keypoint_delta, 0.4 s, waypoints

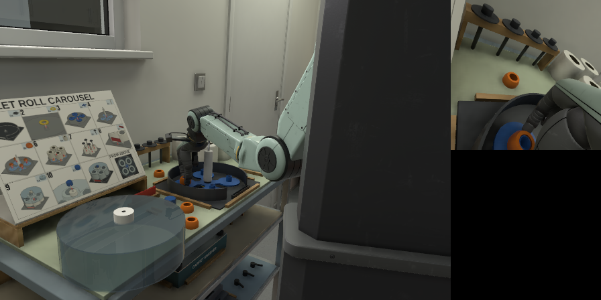R -118 424 1121, 0 100 0, -32 0 95, 20, tips 20 29 148, 20 82 150, 8 54 75, -14 52 68. Base. Camera 1342, 1 27 96, 100 -5 0

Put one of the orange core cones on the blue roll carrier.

R500501500502501496499501504t500499500i500501500m500500501r500500500 B500500500
